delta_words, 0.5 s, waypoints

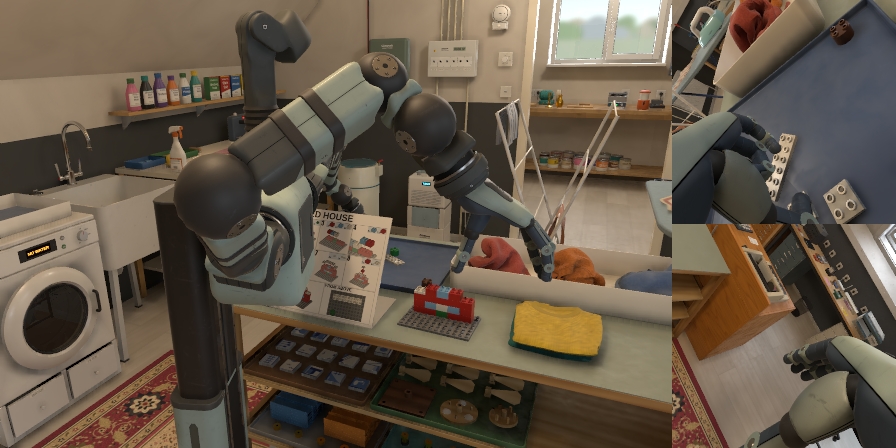R 196 258 601, 0 100 0, 99 0 -12, 81, tips 13 -10 103, 18 89 104, 3 90 105, -11 90 102. L 102 622 1638, -1 100 -1, -100 -1 0, 29, tips 13 -11 90, 13 -68 92, 5 -37 62, -8 -34 55. Base. Camera 701, -1 31 95, 100 2 0

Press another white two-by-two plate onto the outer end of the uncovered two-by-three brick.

R right 1 down 1 tipaway 0 L left 15 down 41 away 8 cw 5 open 1t500500500i500500500m500500500r500500500 B500500500
